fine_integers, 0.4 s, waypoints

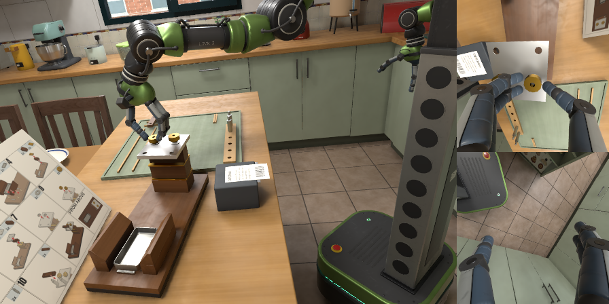R 151 -223 954, 42 -2 -91, 91 -4 42, 126, tips 0 -75 146, 12 74 147, -12 74 147. L 287 803 1055, -11 -8 -99, 82 56 -13, 31, tips 0 24 145, 12 -24 147, -12 -23 146. Base. Camera -450 1095 1386, 72 -51 -47, -63 -77 -11
15100,-22253,95426,20252,19282,4228,12610,0,-7487,14558,1152,7370,14671,-1152,7370,14671,28708,80274,105521,-14422,-27193,1803,3051,0,2430,14509,1152,-2364,14659,-1151,-2299,14627,0,0,0

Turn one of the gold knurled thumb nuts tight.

15117,-22246,95422,20251,19283,4232,12610,0,-7483,14560,1151,7360,14675,-1152,7360,14675,28854,80379,104962,-8073,-29991,1747,3009,0,2318,14499,1152,-2321,14648,-1151,-2308,14621,-7,-5,1
